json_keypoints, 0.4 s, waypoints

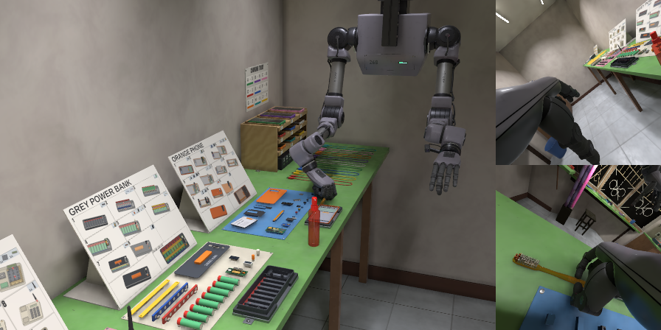R 457 -168 -5, 0 0 -100, 20 98 0, 0, tips 16 34 108, 22 55 110, 5 44 68, -11 40 61, -27 38 55. L 694 265 177, 42 -3 -91, -90 8 -42, 96, tips 15 12 123, 26 -105 124, 5 -106 125, -16 -106 122, -40 -102 103. Base. Camera 2366 335 758, -87 -38 -30, -40 92 -2
{"right": {"points": [457.5, -168.1, 114.6, 455.3, -177.5, -5.4, 459.3, -157.9, -5.3], "thumb": [15.6, 34.4, 108.1], "index": [21.6, 55.1, 109.5], "middle": [5.0, 43.6, 67.6], "ring": [-11.4, 40.1, 60.6], "little": [-27.1, 37.6, 55.0]}, "left": {"points": [643.8, 269.2, 286.1, 641.6, 269.9, 152.8, 746.4, 260.6, 201.5], "thumb": [15.0, 12.0, 123.1], "index": [25.9, -105.5, 124.4], "middle": [5.0, -106.3, 125.3], "ring": [-16.1, -106.3, 121.7], "little": [-39.7, -102.1, 103.2]}, "base": [0.0, 0.0, 0.000]}

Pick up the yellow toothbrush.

{"right": {"points": [457.3, -168.2, 142.3, 455.1, -177.6, 22.3, 459.1, -157.9, 22.4], "thumb": [16.7, 40.6, 106.4], "index": [21.5, 49.6, 107.3], "middle": [5.0, 44.6, 66.3], "ring": [-11.4, 41.1, 59.8], "little": [-27.3, 39.4, 53.4]}, "left": {"points": [643.7, 269.2, 286.1, 641.4, 269.9, 152.8, 746.3, 260.6, 201.4], "index": [25.9, -105.4, 124.4], "middle": [5.0, -106.2, 125.3]}}
